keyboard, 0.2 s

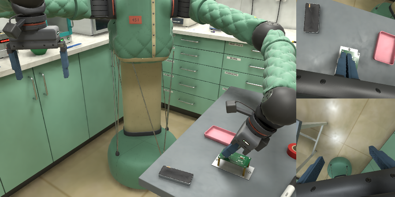R -282 250 641, 0 100 0, -100 0 -10, 110. L 220 461 575, -39 87 31, 57 -3 82, 2. Camera 518, 0 45 89, 100 1 0

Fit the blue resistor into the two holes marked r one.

L> a1 f4
